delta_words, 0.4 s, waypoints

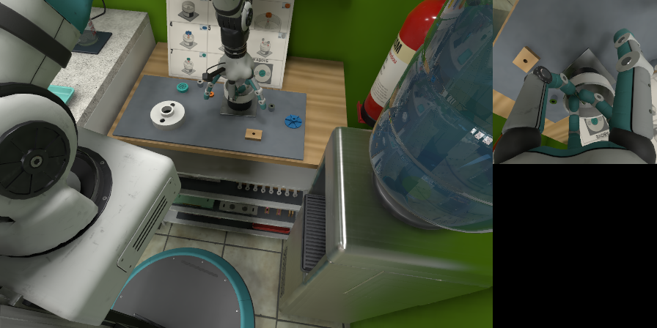R -19 613 666, 1 100 1, 23 -1 97, 11, tips 0 -12 130, 89 -29 146, 10 10 131, -10 11 131, -89 -29 145. Base. Camera 704, 1 83 55, 100 -2 0

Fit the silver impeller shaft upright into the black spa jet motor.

R up 18 near 1 tipaway 0 close 3t500500500i500500500m498500499r502499499l500500500
